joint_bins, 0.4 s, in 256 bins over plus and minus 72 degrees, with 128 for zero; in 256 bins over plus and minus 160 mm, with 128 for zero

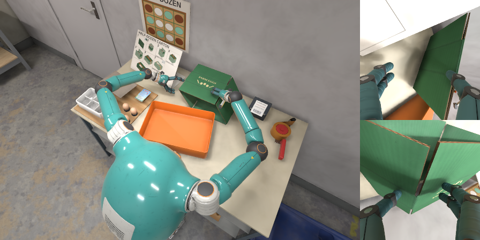R joints 102 38 -60 75 76 -52 -47, 691 58 152, 46 56 -69, -37 83 42, 79, tips 0 -47 146, 12 52 147, -12 47 147. L joints 62 88 -49 85 -36 36 -68, 625 354 91, 57 -62 -54, 35 -41 84, 107, tips 0 63 145, 12 -62 147, -12 -62 147. Torso joints 405. Base. Camera -132 -283 1117, 44 36 -83, 63 -78 -1

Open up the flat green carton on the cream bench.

128 125 127 126 126 128 129 172 128 123 128 128 130 128 128 130 129 116 131 137 126 151 128 133 169 128 118 128 128 139 128 128 136 128 128 128 128 128
